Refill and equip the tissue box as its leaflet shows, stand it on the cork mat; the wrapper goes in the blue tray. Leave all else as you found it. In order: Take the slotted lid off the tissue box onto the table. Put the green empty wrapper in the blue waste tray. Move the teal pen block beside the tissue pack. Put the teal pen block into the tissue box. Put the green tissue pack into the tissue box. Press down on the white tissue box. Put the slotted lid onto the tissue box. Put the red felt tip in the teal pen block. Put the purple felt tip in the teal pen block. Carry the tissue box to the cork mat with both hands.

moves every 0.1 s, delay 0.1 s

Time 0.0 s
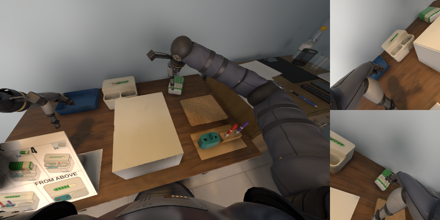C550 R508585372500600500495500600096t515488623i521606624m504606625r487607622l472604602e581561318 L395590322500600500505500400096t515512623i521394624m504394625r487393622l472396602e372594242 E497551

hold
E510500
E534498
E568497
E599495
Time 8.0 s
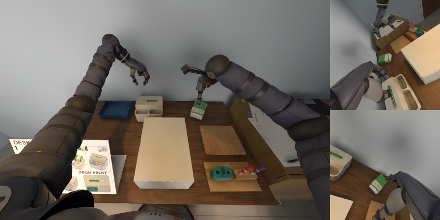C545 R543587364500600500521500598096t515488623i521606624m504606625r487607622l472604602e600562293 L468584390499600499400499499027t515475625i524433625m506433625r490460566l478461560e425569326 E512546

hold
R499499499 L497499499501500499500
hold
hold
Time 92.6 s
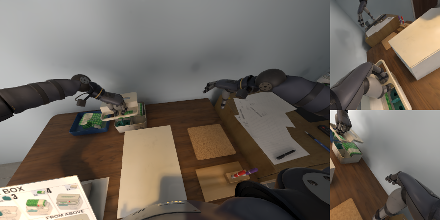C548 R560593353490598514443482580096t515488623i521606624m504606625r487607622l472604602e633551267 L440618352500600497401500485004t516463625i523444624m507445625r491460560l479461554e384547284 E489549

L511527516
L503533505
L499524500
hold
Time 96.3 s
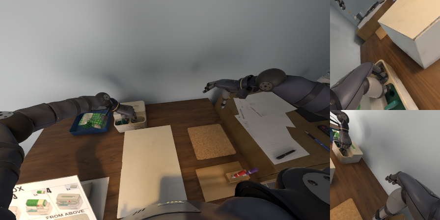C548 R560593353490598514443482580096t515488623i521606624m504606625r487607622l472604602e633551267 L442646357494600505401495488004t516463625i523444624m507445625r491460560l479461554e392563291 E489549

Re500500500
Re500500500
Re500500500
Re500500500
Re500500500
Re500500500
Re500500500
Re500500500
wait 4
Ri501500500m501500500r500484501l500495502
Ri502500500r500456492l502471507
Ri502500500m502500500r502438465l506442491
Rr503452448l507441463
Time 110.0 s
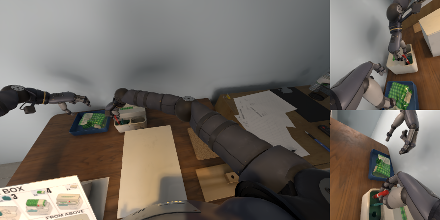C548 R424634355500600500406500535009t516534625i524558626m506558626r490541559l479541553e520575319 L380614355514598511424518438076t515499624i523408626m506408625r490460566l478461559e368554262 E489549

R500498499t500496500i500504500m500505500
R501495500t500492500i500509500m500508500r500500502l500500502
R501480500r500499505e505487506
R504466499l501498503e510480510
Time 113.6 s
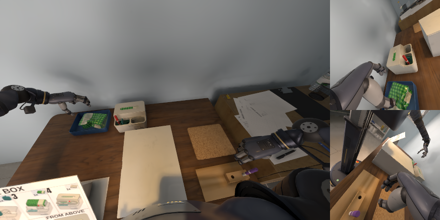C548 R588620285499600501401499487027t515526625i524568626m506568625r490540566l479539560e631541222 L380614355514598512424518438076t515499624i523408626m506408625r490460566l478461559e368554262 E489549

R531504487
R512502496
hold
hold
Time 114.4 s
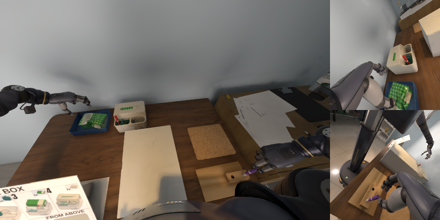C548 R599622281500600500401500483027t515526625i524568626m506568625r490540566l479539560e630540220 L380614355514598512424518438076t515499624i523408626m506408625r490460566l478461559e368554262 E489549

R500530502
R501532501
R501524500
R500511499
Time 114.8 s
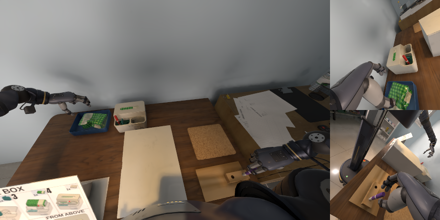C548 R599634281500600499401500483027t515526625i524568626m506568625r490540566l479539560e632542226 L380614355514598511424518438076t515499624i523408626m506408625r490460566l478461559e368554262 E489549

hold
hold
hold
Rt500507500i499494500m500495500
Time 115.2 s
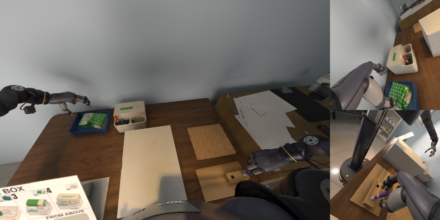C548 R599635281500600500401500483027t515526625i524568626m506568625r490540566l479539560e633542226 L380614355514598512424518438076t515499624i523408626m506408625r490460566l478461559e368554262 E489549

hold
Rt500507500i500494500m500495500
Rt500506500i500494500m500494500
Rt500506500i500494500m500495500
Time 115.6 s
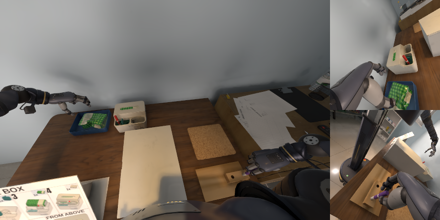C548 R599635281500600500401500483013t515534625i524561626m506562626r490540566l479539560e633542226 L380614355514598512424518438076t515499624i523408626m506408625r490460566l478461559e368554262 E489549

Rt500506500i500493500m500494500
Rt500501499i500493499m500499499
Rt500506498i500497499m500498499
Rt501510497m500497498r500500497l500501498
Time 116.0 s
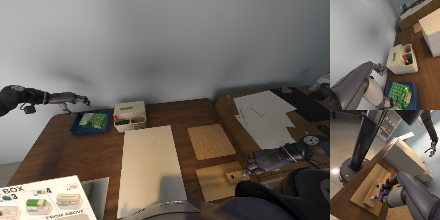C548 R599635281500600500401500483008t514535625i524556626m506559626r490540566l479539560e633542226 L380614355514598511424518438076t515499624i523408626m506408625r490460566l478461559e368554262 E489549

Rt501509498l501500497
Rt501507498i499498499r500500497
Rr500500497l500500498
hold
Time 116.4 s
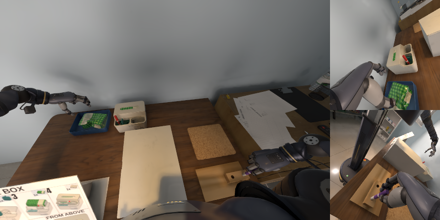C548 R599635281500600500401500483007t515536625i524557626m507560626r490540562l479539556e632542226 L380614355514598511424518438076t515499624i523408626m506408625r490460566l478461559e368554262 E489549

Rr500501498l500501499
hold
R500492500
R500478500
R497468502i499497499l500500499e495497484
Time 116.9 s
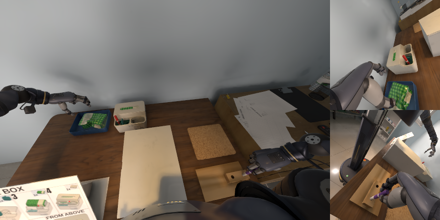C548 R599631281500600500401500483007t515536625i524557626m507560626r490541561l479540555e632541224 L380614355514598511424518438076t515499624i523408626m506408625r490460566l478461559e368554262 E489549

R492465506500502500500t502507498r499500499
R482471516500504500500t502508498i499496499m499495499
R469483527500507500500r500501499l500500499
R460492535500508500500r500501499
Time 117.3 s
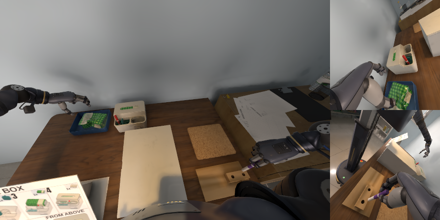C548 R591619288500600500401500489007t516536625i524557626m506559626r490541560l478540554e632541225 L380613355514598512424518438076t515499624i523408626m506408625r490460566l478461559e368554262 E489549

R457495537500509500500t500508498m500496498
R457495536500509500500
R457495536500509501500
R457495536501509501500
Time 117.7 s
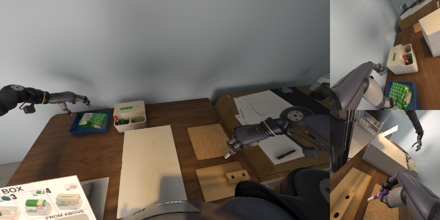C548 R573617304500600499400500502007t515536625i524557626m506559626r490542559l478540554e635545242 L380613355514598512424518438076t515499624i523408626m506408625r490460566l478461559e368554262 E489549

R457495536501510500500
R457495536501510500500
R456495535501509501500
R455495532501509501500
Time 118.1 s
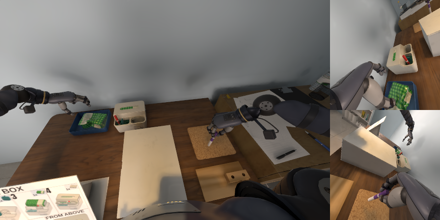C548 R554615319500600499401500516007t515536625i524557626m506559626r490542559l478540554e634551264 L380613355513598511424518438076t515499624i523408626m506408625r490460566l478461559e368554262 E489549

R455494531501509500500
R454494529501509500500e480510551
R453495528500509500500e477507550
R453495526501509500500e473506548
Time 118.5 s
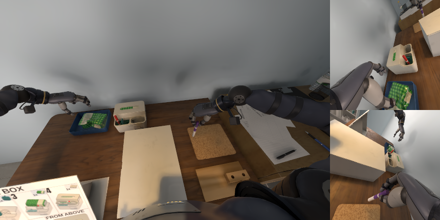C548 R535612332500600499404500529007t515536625i524557626m506559626r490542559l478540554e626556286 L380614355513598512424518438076t515499624i523408626m506408625r490460566l478461559e368554262 E489549

R452495524501510500500
R451495522501510500500
R450495520500509500500
R449495518500509500500
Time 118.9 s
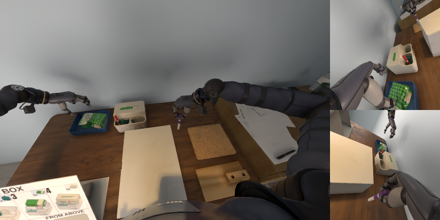C548 R513610341500600499409500542007t515536625i524557626m506559626r490542559l478540554e611559305 L380613355513598512424518438076t515499624i523408626m506408625r490460566l478461559e368554262 E489549

R449495517501509500500
R448494515501509500500e455501532
R447494513501509500500e452499529
R446495511501509500500e447499526
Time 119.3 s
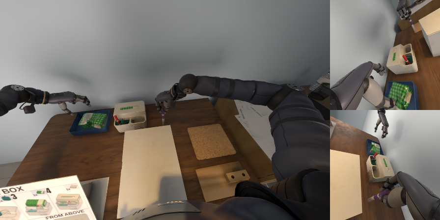C548 R491608348500600499415501553007t515536625i524557626m506559626r490542559l478540554e591560320 L380614355513598511424518438076t515499624i523408626m506408625r490460566l478461559e368554262 E489549

R446495510501510500500e446499522
R445495509501510500500e444498518
R445495509501509500500 Le500497502
R446495509500509500500t499507497
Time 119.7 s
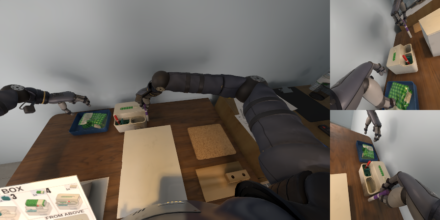C548 R467605352500600500424501565007t515536625i524557626m506559626r490542559l478540554e566558328 L380613355514598511424518438076t515499624i523408626m506408625r490460566l478461559e368553262 E489549

R446495509500509500500
R446496508501509501500
R448497508501509501500
R458504507501507500500
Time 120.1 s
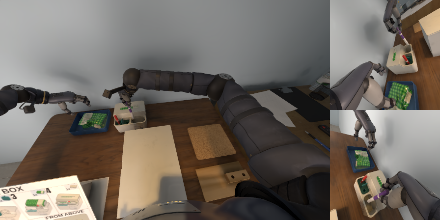C548 R444604356500600499433500574007t514536624i524557626m506559626r490542559l478540554e541558328 L380613355514598511424518438076t515499624i523408626m506408625r490460566l478461559e368553262 E489549

R473516505501504500500e470505493
R488527503501502500500e485510495
R498533502e494514497
R501528500
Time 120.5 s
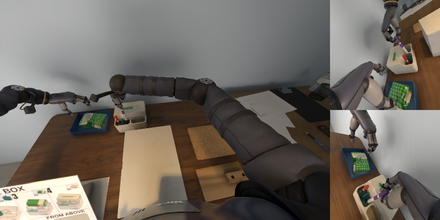C548 R436614357500600500436500577007t514536624i524557626m506559626r490542559l478540554e532562326 L380614355514598512424518438076t515499624i523408626m506408625r490460566l478461559e368553262 E489549

R501514500
hold
R501500500t501507498
hold
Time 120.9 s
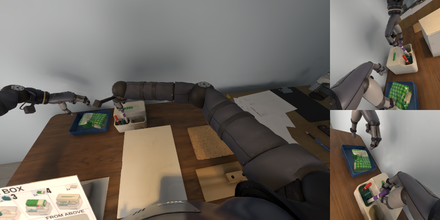C548 R436617357500600500436500577007t514536624i524557626m506559626r490542559l478540554e532564326 L380614355514598512424518438076t515499624i523408626m506408625r490460566l478461559e368553262 E489549

hold
R501505499503500503500
R501510498506500505500
R502514498505500504500
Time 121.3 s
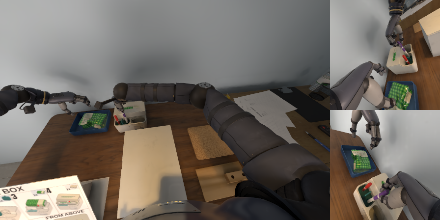C548 R437620357497600505436494577007t514536624i524557626m506559626r490542559l478540554e534566326 L380614355514598511424518438076t515499624i523408626m506408625r490460566l478461559e368553262 E489549

R501515499
R500510500
hold
R500500500
